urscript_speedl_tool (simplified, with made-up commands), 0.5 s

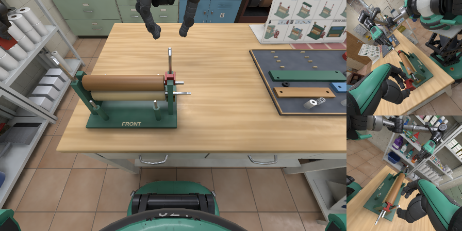R -6 127 264, 0 100 -2, -100 0 2, 35, tips 15 22 124, 24 72 125, 6 72 125, -10 40 66, -22 39 59. L -344 128 266, -1 100 0, -100 -1 4, 12, tips 15 -32 124, 23 -68 126, 5 -51 120, -10 -43 56, -22 -42 51. Base. Head 0 46. Camera 381, 0 86 50, 100 0 0

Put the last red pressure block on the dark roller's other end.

right: speedl(in_tool([0.000, 0.000, -0.001, 0.00, 0.00, 0.00]), a=5)
right: rq_move(162)
right: set_thumb([0.000, 0.000, 0.000])
right: set_index([0.000, 0.000, 0.000])
right: set_middle([0.000, 0.000, 0.000])
right: set_ring([0.000, 0.000, 0.000])
right: set_little([0.000, 0.000, 0.000])
left: speedl(in_tool([-0.005, -0.090, -0.002, 0.00, 0.00, -0.02]), a=5)
left: rq_move(255)
left: set_thumb([0.000, 0.000, 0.000])
left: set_index([0.000, 0.000, 0.000])
left: set_middle([0.000, 0.000, 0.000])
left: set_ring([0.000, 0.000, 0.000])
left: set_little([0.000, 0.000, 0.000])
set_base([0.000, 0.000, 0.000])
set_head([0.00, 0.00])
